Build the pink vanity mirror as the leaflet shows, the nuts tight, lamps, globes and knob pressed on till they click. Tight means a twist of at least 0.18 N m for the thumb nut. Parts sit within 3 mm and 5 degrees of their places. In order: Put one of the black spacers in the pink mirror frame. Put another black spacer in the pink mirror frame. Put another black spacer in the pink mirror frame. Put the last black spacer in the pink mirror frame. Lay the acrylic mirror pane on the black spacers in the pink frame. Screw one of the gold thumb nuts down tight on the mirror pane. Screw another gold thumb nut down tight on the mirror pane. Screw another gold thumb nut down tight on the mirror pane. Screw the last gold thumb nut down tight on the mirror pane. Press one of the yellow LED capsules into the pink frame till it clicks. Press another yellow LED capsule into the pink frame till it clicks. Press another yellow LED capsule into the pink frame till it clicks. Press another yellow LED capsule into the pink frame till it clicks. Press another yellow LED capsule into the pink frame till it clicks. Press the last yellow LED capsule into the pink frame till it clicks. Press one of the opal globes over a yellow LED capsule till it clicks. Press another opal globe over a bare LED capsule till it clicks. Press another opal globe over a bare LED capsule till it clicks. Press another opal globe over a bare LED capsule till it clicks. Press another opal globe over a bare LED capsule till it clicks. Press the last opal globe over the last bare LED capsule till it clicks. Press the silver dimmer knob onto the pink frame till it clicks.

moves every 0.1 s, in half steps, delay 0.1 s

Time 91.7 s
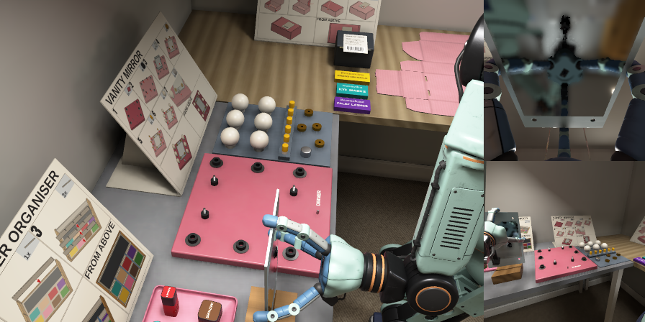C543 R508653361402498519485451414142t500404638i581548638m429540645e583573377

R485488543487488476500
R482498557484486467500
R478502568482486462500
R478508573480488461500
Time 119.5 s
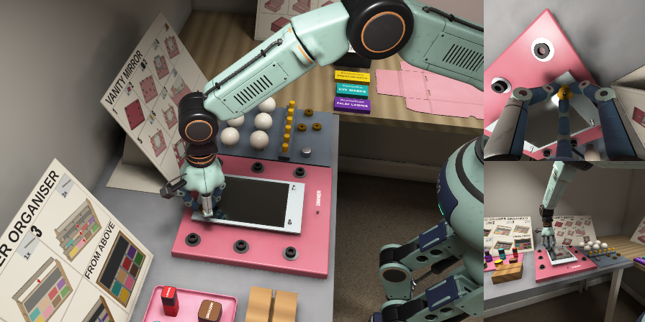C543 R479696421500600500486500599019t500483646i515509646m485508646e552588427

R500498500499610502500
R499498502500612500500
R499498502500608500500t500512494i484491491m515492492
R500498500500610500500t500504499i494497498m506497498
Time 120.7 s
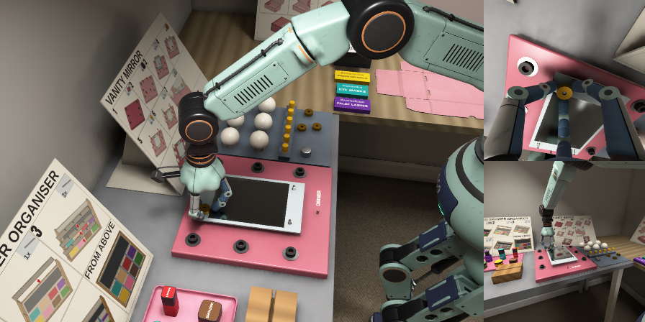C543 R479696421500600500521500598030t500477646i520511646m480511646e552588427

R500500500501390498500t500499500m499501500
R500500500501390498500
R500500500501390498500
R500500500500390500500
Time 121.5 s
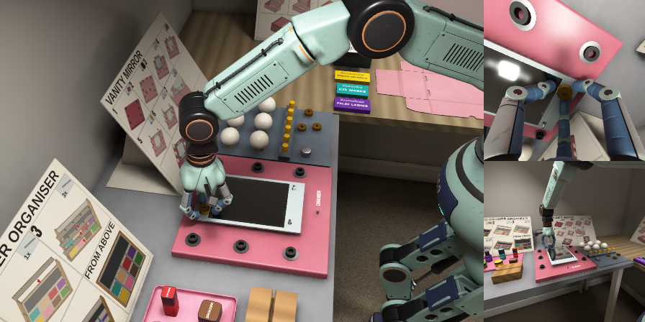C543 R479696421500600500401500513032t500476646i521512647m479512646e552587427

R500500500501388498500
R500500500500390500500
R500500500500388500500
R500500500501390498500
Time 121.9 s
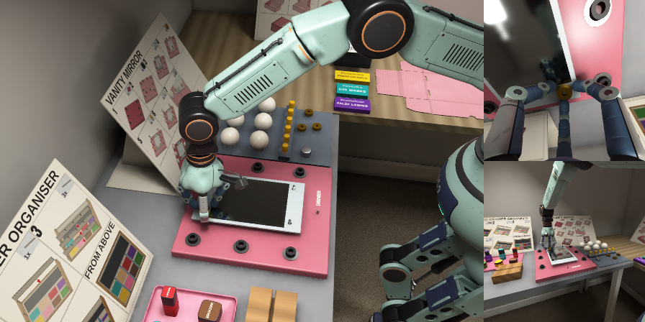C543 R479696421500600500424500435032t500476646i521512647m479512646e552587427

R500500500501390498500t500505500i496498500m504498500
R500500500500390500500
R500500500500398500500t500505500i496498500
R500500500500438500500t500505500i496497500m504498500
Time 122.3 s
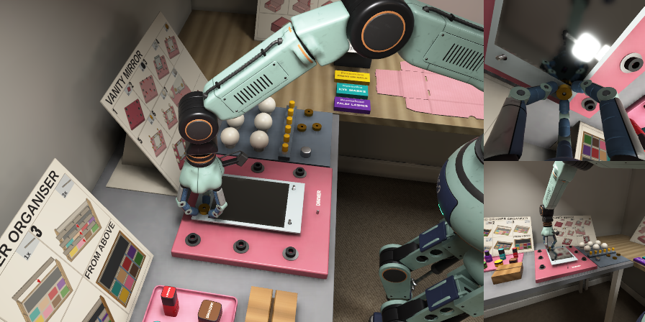C543 R479696421500600500497500400025t500480646i518510647m482510646e552588427

R500502500500476500500t500505500i496497500m504498500
Rt500499500i495497500m504498500
Rt500504498i495497498m505497498
R498502499500508500500t500511494i487492492m513493492
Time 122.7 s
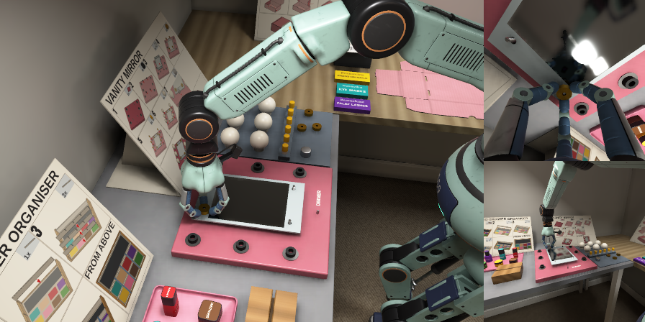C543 R479696421500600500516499401022t500481647i516509647m483510647e552588427

R498502499500548500500t500518491i480489487m520489487
R498502499500588500500t500518491i479489487m521488487
R500500500500606500500i479490487m519488488
R500500500501608503500i479491487m519487488
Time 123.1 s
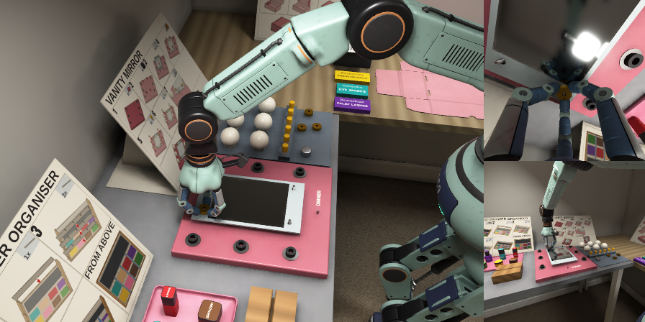C543 R479696421501600500472500404018t500483646i515507646m485510646e552588427

R500500500501610503500
R500500500500610500500
R500500500498610499500
R500498500499612502500i479492488m519486488
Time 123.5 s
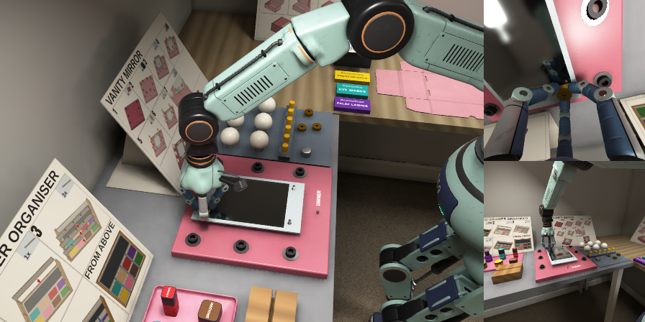C543 R479696421500600500411500455018t500483646i515507646m485510646e552588427

R500498500499610502500
R500500500499610502500
R500500500500610500500
R500498500500610500500
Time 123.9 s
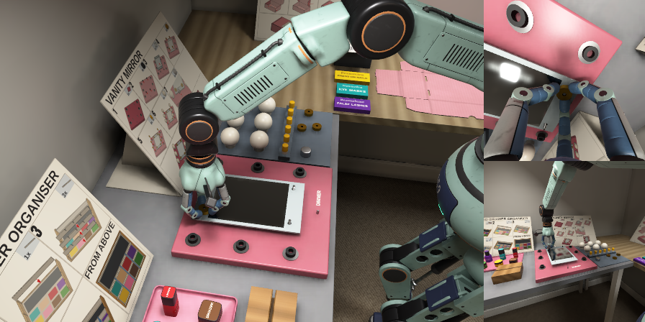C543 R479696421500600500407500537018t500483646i515508646m485510646e552588427

R500498500499608502500
R500500500499610502500
R500498500499610502500
R500498500500608500500i478492487m519485487
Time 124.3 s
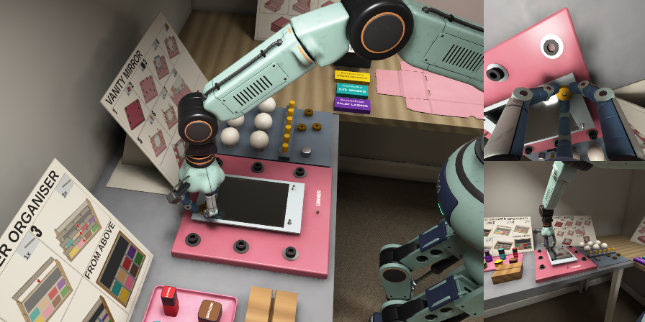C543 R479696421500600500463500593018t500483646i515508646m485510646e552588427

R500500500500612500500
R500498500499610502500
R502498501499608502500
R500498500500608500500t500512494i483494491m514488491
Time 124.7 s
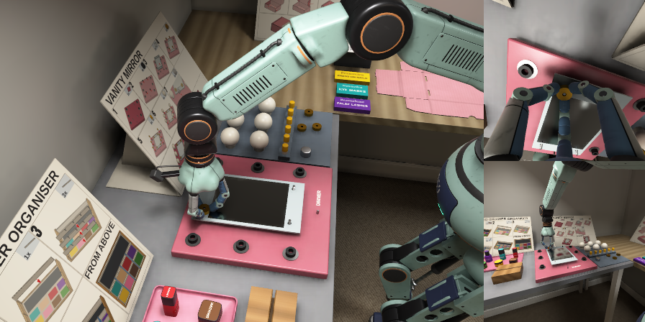C543 R478696421500600500544500590018t500483646i515508646m484509646e552588427

R501498498500608500500t500504498i494498497m505496497
R501498498501596503500t500499500i501501500m499500500
R501498498502518501500t500497500i502502500m497501500
R501500498500434500500t500495500i502504500m494500500
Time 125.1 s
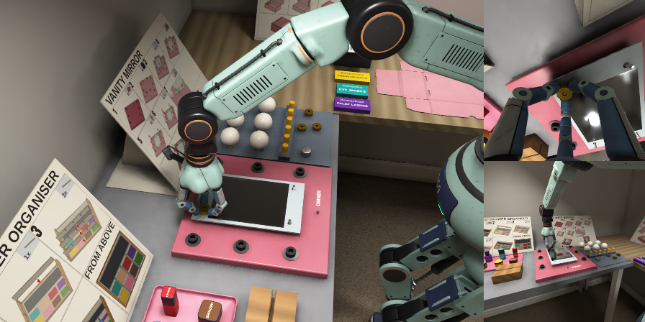C543 R478696421500600500591500541022t500482646i518507647m484512646e552588427

R500500500500396500500t500494500i503505500m494501500
R500500500500390500500i504504499m496501500
R500500500501390498500i503502500
R500500500501390498500i501500500
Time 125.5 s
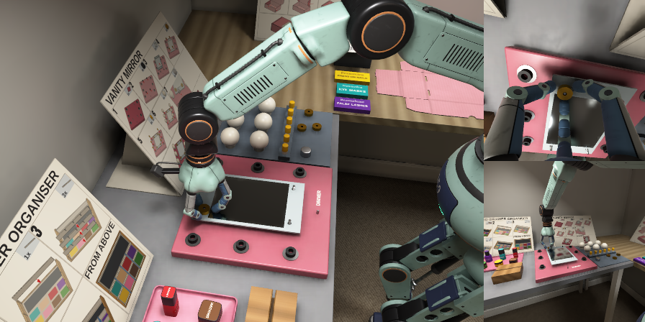C543 R479696421500600500539500592033t500476646i521512646m479512646e552588427

R500500500500390500500
R502500501500388500500t500504500i497498500m504498500
R502500501501390498500i496498500
R500500500501398498500
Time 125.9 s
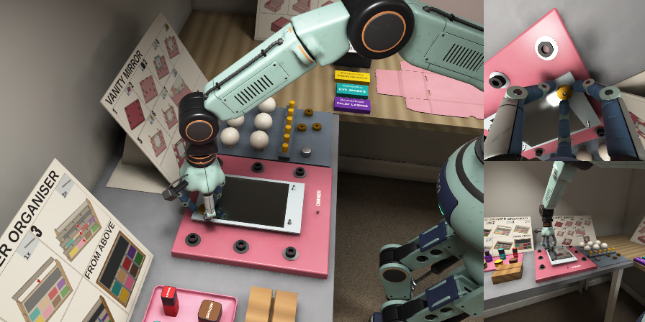C543 R479696421500600500457500591030t500477646i520512646m480512646e552588427

R500500500500436500500t500504500i496498500m504498500
R500500500500478500500t500504500i496498500m504498500
Ri496498500
Rt500499500i500499500m501500500
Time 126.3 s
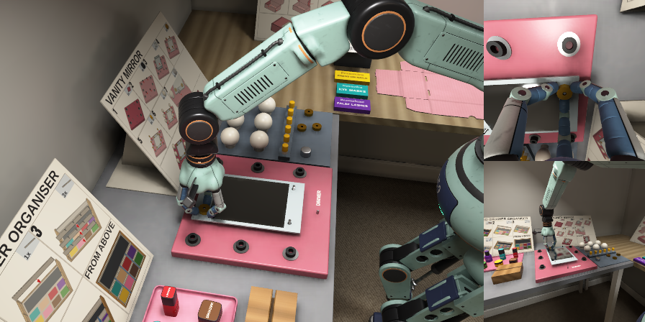C543 R479696421500600500426500567022t500481647i517510647m483510647e552588427

R500500500500504500500t500507497i491494495m509494495
R500502500500520500500t500518491i478487486m522487486
R500500500500536500500t500527483i468482474m533481474
R500500500500542500500t500527483i467482474m533481474
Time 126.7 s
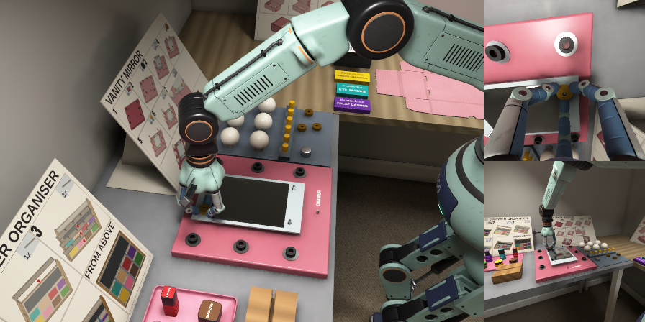C543 R479696421500600500433500574019t500483646i516507646m485509646e552588427

R500500500500542500500i467484474m532480474
R500498500499544502500t500520489i471489482m525481481
R497498501499544502500t500517491i473493485m520481484
R497498501500542500500i472495485m519479484
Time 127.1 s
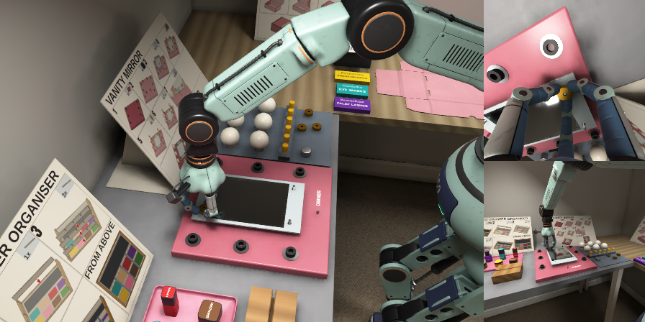C543 R479696421500600500460500592018t500484645i517504645m488513645e552588427

R500498500500542500500t500520489i469494482m522477481
R500498500500544500500t500523487i466492478m525476477
R500498500500544500500t500525485i464491475m528474474
R500498500499542502500i463491475
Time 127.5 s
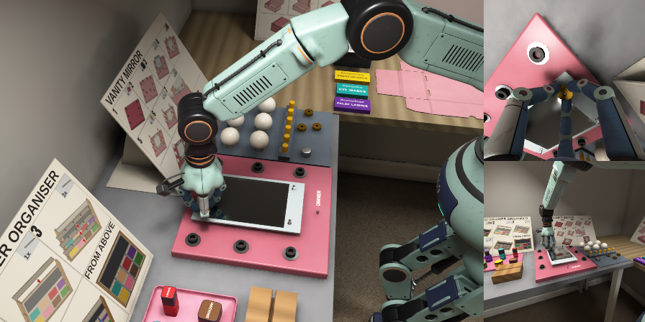C543 R479696421501600500491500600017t500484645i516504645m487512645e552588427

R500498500499544502500i463492475m528473474
R500498500500544500500
R500498500500542500500
R500498500500532500500i462494475m527472474
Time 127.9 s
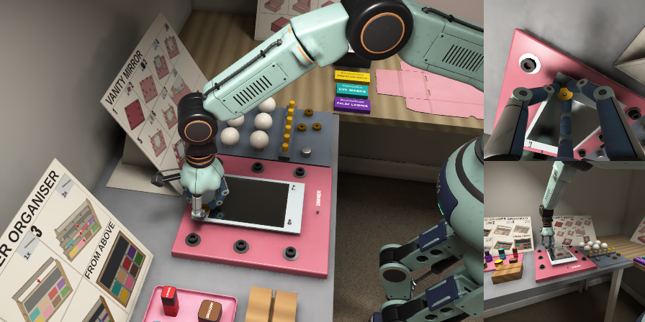C543 R479696421500600500523500597017t500484645i516504645m487512645e552588427

R500498500500522500500
R500498500500516500500i462495475m526471473
R500498500500514500500
R502498501500516500500
